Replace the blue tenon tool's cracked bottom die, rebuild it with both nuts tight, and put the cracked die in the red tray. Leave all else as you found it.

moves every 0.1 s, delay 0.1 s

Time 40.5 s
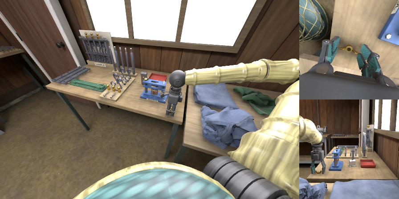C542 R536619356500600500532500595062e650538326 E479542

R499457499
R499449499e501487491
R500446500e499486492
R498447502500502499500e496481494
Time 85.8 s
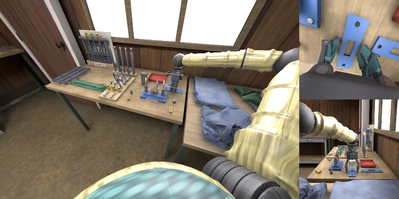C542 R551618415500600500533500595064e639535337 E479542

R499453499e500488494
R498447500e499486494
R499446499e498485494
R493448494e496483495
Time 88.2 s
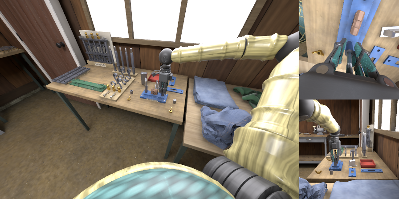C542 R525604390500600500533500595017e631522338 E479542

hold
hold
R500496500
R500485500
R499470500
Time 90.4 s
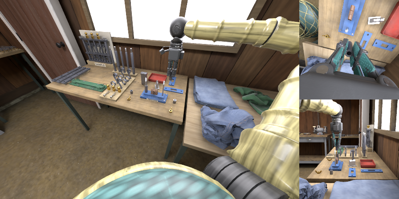C542 R538572392500600500532500595017e638518328 E479542

R533532506
R522539504
R512546501
R504547500
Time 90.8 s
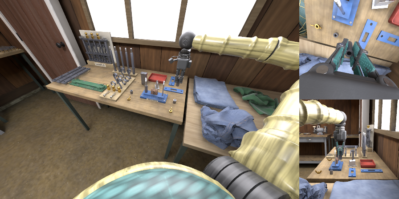C542 R551588394500600500533500595017e648531324 E479542

R500545499e503517505
R499541499
R500531499
R499520499
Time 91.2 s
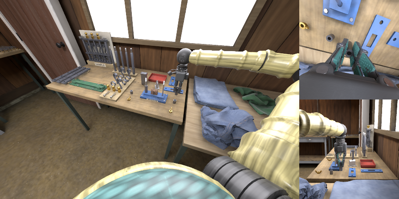C542 R551607394500600500532500595017e649538326 E479542

R499512499
R499507500
R500503500
hold
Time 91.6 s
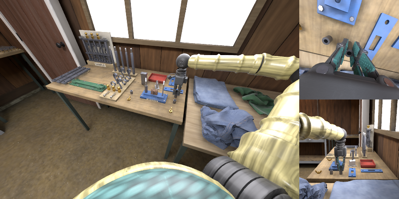C542 R551612394500600500532500595017e649539327 E479542

hold
R500501499500500500521
hold
hold
R499499500
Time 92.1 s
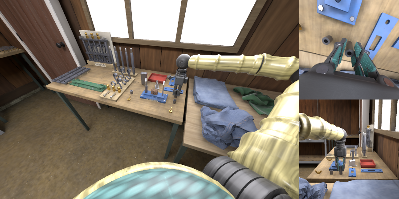C542 R551613394500600500533500595035e650540326 E479542

R499492500
R499480500
R499466500
R499453500e499490496
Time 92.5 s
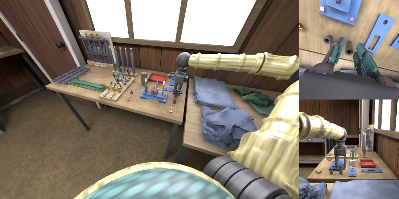C542 R551609394500600500533500595038e650538326 E479542

R498446500
R497445500
R488450501
R473460502
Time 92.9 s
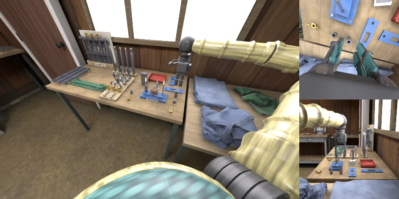C542 R551587394500600500532500595038e649532324 E479542

R458475504e468467518
R449490505e462470523
R446501505500500500506e458473525
R446505505e457476524
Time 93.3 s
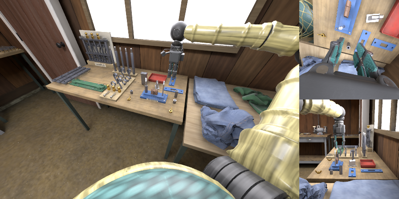C542 R535575396500600500532500595038e636518331 E479542

R445505505e455479524
R445505505e454482523
R447509505e455486522
R450518505e457492522
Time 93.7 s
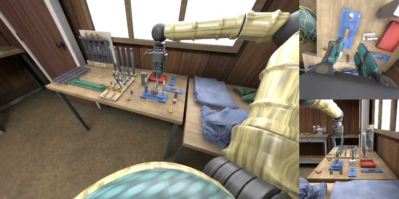C542 R512577398501600500532500595044e616508341 E479542

R461530504e466501520
R476544502e478510518
R490547501e490514515
R497542501e496514511
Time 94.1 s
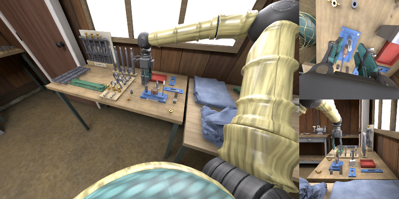C542 R495589400501600500532500595044e601507350 E479542

R500531500e499511507
R500519499e499508505
R500509499
hold
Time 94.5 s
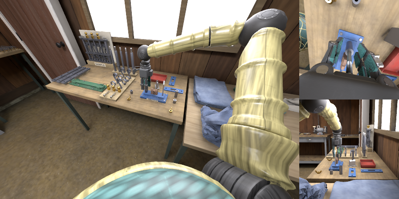C542 R494603400500600500532500595044e599512353 E479542

hold
R500500500500500500463
hold
hold
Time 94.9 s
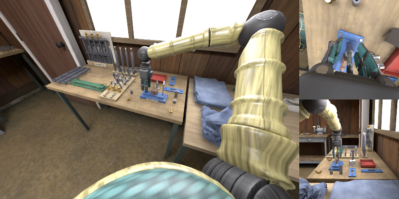C542 R494604400500600500532500595041e599512354 E479542

hold
R500497499
R500487500
R500473500
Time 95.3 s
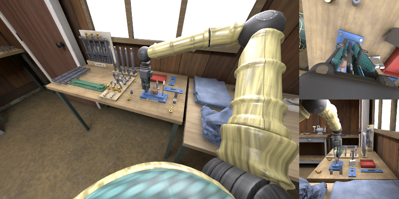C542 R494604400500600500533500595017e599512354 E479542

R499459500e503487491
R499449499e503485489
R499447500e501484488
R499451500e500485489
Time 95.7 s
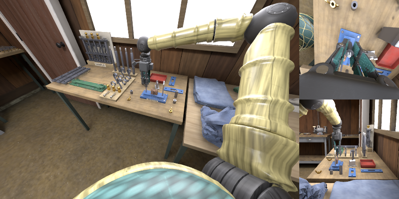C542 R494588400500600500532500595017e601507350 E479542

R499463500e499489492
R500475500e499492495
R500488500
hold
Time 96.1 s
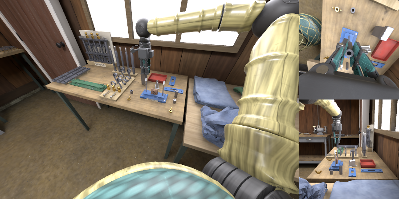C542 R494572400500600500532500595017e601502346 E479542

hold
hold
hold
R491501506
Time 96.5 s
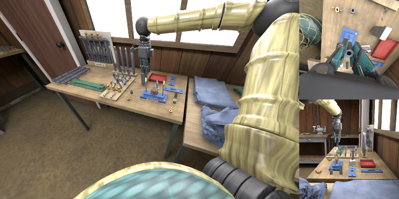C542 R494571400500600500532500595017e601502346 E479542

R482504515
R472507525
R466508530e460504519
R463510532e458508521
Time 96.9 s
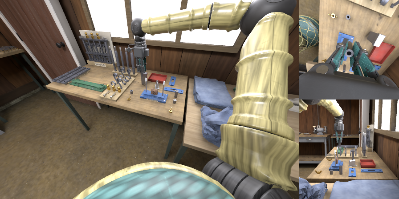C542 R485573408500600499532500595017e592501350 E479542

R464515531e459510520
R471526525e466513517
R478537518e475517516
R488545510e486519514
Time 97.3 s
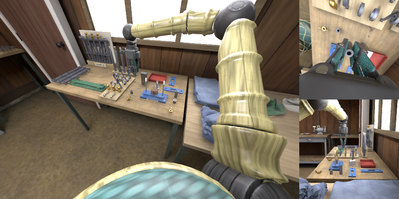C542 R472582420501600499532500595017e575506358 E479542

R496548504e495518511
R500548500e498518510
R500544499e499516509
R500533499e499512507
